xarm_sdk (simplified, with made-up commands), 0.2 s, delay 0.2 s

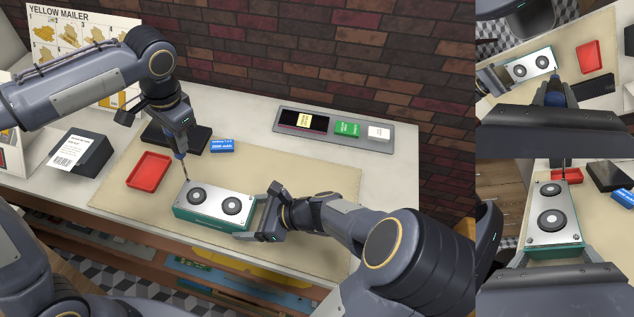R 411 -36 826, -4 81 -58, 100 4 0, 90. L 436 124 1021, 1 0 -100, 39 92 0, 29. Base. Camera 69 -184 1542, 56 25 -79, 37 -93 -4
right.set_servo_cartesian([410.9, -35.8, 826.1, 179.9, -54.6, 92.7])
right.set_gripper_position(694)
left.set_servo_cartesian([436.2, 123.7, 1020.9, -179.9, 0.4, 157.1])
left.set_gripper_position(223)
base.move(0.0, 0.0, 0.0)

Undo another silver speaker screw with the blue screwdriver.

right.set_servo_cartesian([410.2, -34.8, 824.8, 180.0, -54.4, 92.7])
right.set_gripper_position(617)
left.set_servo_cartesian([437.1, 124.0, 1020.4, -180.2, -0.1, 205.3])
left.set_gripper_position(3)
